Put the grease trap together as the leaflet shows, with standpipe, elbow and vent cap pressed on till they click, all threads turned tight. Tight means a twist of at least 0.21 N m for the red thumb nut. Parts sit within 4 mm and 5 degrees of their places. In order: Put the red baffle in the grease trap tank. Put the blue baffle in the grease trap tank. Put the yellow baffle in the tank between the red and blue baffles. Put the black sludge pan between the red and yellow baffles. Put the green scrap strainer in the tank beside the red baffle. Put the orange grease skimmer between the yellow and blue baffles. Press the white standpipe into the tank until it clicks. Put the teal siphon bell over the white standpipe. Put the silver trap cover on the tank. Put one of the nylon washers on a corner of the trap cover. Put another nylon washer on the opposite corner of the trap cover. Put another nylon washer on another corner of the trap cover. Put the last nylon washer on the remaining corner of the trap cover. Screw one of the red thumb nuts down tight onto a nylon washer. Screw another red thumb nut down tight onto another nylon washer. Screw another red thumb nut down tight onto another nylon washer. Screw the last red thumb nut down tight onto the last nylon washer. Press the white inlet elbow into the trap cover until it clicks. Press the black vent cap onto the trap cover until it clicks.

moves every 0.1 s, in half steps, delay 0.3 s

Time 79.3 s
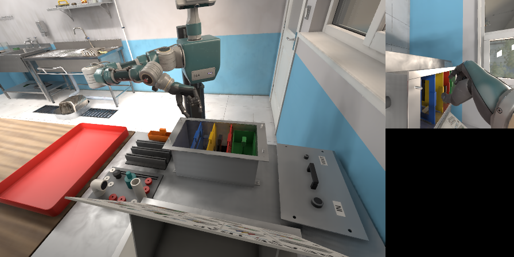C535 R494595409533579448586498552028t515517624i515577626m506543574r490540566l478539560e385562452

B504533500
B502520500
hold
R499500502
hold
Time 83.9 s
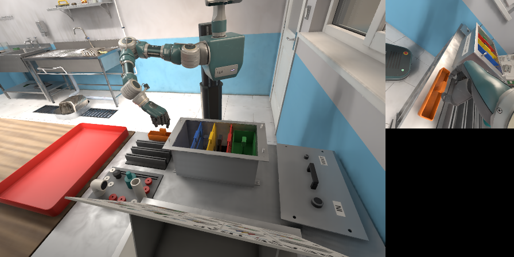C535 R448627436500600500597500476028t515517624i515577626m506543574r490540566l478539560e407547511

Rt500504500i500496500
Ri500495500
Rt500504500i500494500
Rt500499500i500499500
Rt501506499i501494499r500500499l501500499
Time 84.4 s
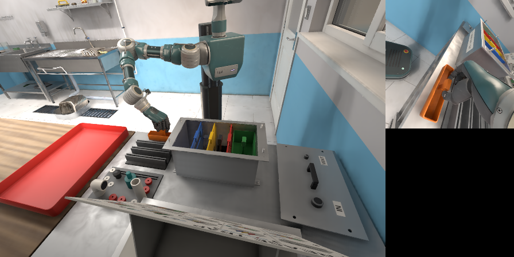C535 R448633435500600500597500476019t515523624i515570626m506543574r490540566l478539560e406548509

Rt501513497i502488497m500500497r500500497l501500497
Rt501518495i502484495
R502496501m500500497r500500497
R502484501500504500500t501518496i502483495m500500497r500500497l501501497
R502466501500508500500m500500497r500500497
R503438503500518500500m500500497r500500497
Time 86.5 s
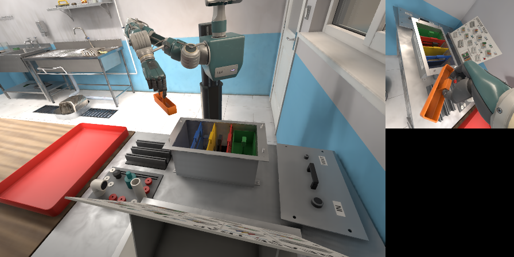C535 R460579425499600501547501412016t515526624i516567625m506545562r490542556l478542551e416526521

R578516434499534498500e523456371
R577518438501534498500e523480365
R575518438499536498500e542474369
R576522436499538498500e572460375
R577526438499536498500e578472376
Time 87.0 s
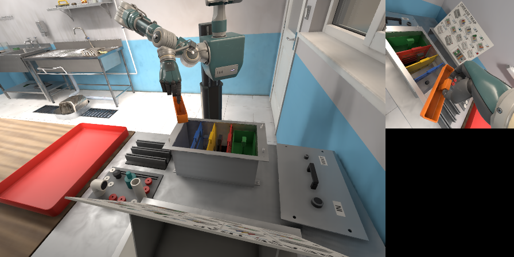C535 R478579408499600501515501401016t515526624i516567625m506545562r490542556l478542551e421509492

R566530450501532498500e557502389
R544532467501526498500e533524411
R521532485499516498500e512530443
R507528498498508499500e500524469
Re499512487
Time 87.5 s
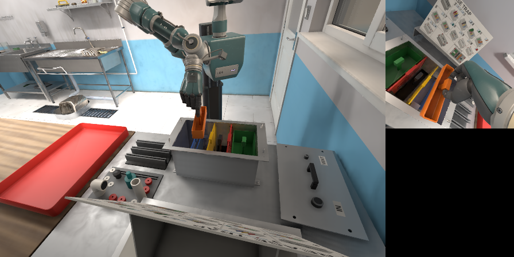C535 R496585392499600501483501401016t515526624i516567625m506545562r490542556l478542551e438503459

R503504505500500500500
hold
hold
hold
hold
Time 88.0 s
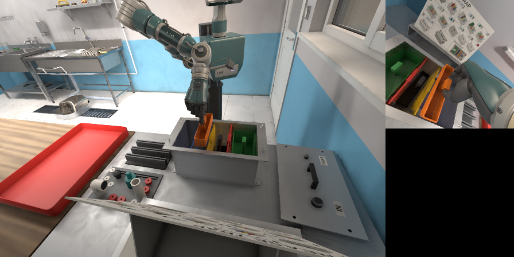C535 R499591389500600500475500403016t515526624i516567625m506545562r490542556l478542551e440507451

hold
R501498504
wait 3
R501500502499502502500
R499502502
R499504502501504504500
R499506502e499510489
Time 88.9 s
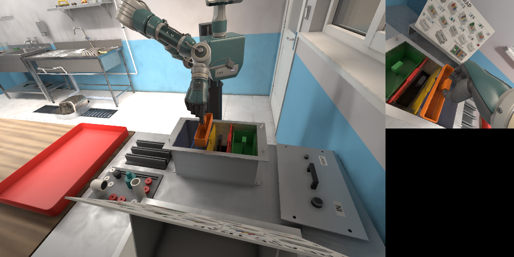C535 R499591390500600501476501403016t515526624i516567625m506545562r490542556l478542551e439507451

R501510502e491520487
R499516502e487526486
R499518502e493520488
R501520504e499516487
R503522505
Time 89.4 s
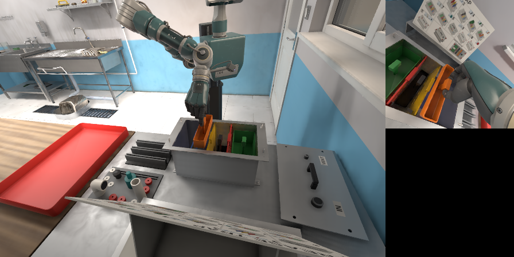C535 R498593389498600501473501404016t515526624i516567625m506545562r490542556l478542551e440508449

R501522504
R501514502
hold
hold
hold
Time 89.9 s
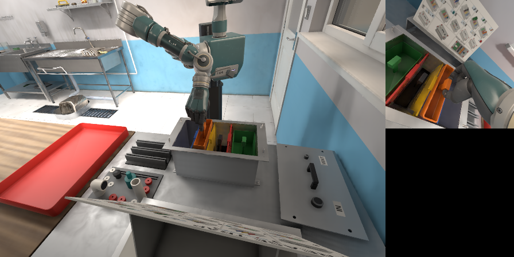C535 R498599390497600501474500404016t515526624i516567625m506545562r490542556l478542551e440511446

R499512502
R500530500502502499500
R500546500503502497500
R500550500
R501544504501500498500
R501532504t501513497i501486496r500501500
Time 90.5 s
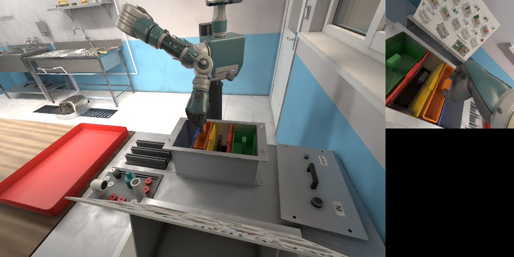C535 R498602390498600502473501404016t515526624i516567625m506545562r490542556l478542551e440513444

R501516504t500504499i500495499r500501500
R501506502t500499500i500501500r500499500
Rt500499500i501502500r500499500
R501498502t500499500i501502500
Rt500498500i500502500
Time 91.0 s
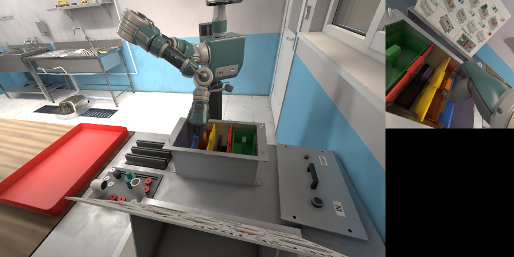C535 R498612389499600503473502404016t515525624i515567625m506545562r490543556l478542551e441517440

Rt500494500i500505500m500499502r500500501l500499501
Rt500494500i500506500m500499506r500498503l500499503
Ri500505500m500500507r500499506l500498506
Rm500500506r500499504
R501494502m500500506r500500503l500499502
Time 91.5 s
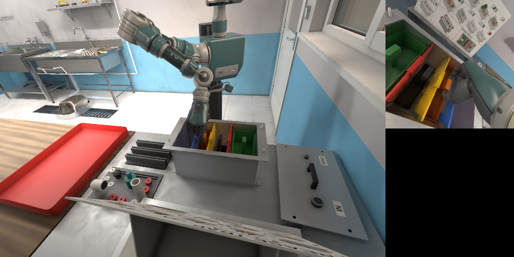C535 R498612389500600503473502404023t515521624i515573625m506545563r490542557l478541551e441517440

R501480502m500499505r500500502l501500502
R501464502
R501458502r500500502
R501462502r500500502l500500502
R501478502r500500502
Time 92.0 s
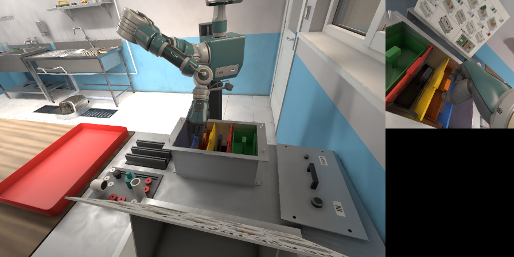C535 R498609389499600503473502404028t515518624i515576625m506544573r490540562l478539557e441516441

Rr500500502
Rl500500501
hold
R501498502
Rt500496501i500505501m500500506
Rt500487502i503515502m499506525
Rt500477500i505521500m498530544
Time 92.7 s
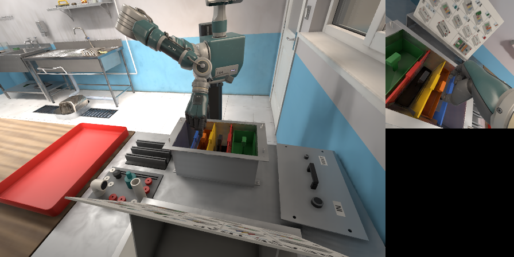C535 R498604389500600503473502404028t515517624i515576625m506543574r490540566l478539559e439514444

Rt500475498i506522498m500554544
Ri504515497m501552526
Ri504509498m501537507
Rm501517500
hold
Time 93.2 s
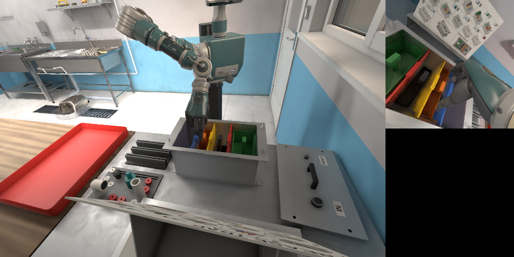C535 R498603389500600503473502404083t515493624i521600626m505580623r490540566l478539559e439514444

hold
R495478496501500504500t500507501i500497501m500496500
R483460485500500508500t500513501i500491501m500490500
R460454466501498511500t500515501i500489501m500488500
R436466447503498513500t500513500i500488500m500488500
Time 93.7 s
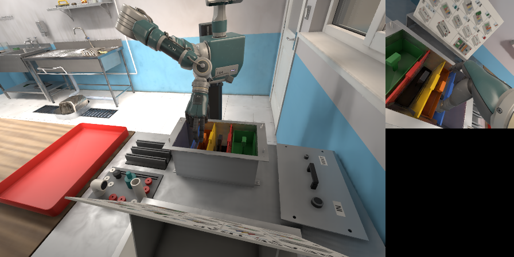C535 R497603389499600503473503404096t515488623i524606624m506606625r490540566l478539559e439514444

R421480435503498513500t500512500i500489500m500488500
R418490430501500513500t500514500i500489500m500488500
R418498430501500513500t500509500i500488500m500488500
R417504432501498513500t500506500i500489500m500489500
R417508433501498513500t500503500i500495500m500495500
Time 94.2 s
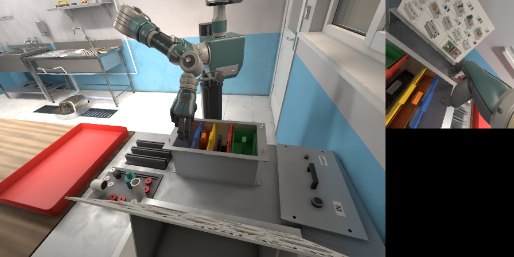C535 R483595377489599505474502403065t515509624i524589626m506588625r490540566l478539560e436513449

R417512433501500513500t500499500i500499500m500499500
R419516432501500513500t500505499i500498499m500498499l501500499
R421522433500498515500t500501500i500498500m500498500l501500500
R424532438500498515500t500504500i500497500m500497500
R431540444500498515500t501509499i500494500m500494499r500500498l500500498
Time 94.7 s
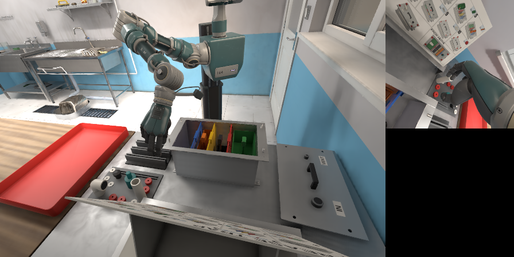C535 R460597359479597507474502403047t515516624i524578626m506578625r490540566l478539559e435518446

R450548457501500511500t500499500i500499500m500501500r500500501l500500501
R471550476500500508500i500501500m500502500r500500501l500500501
R492544492
R500532500
R503518503
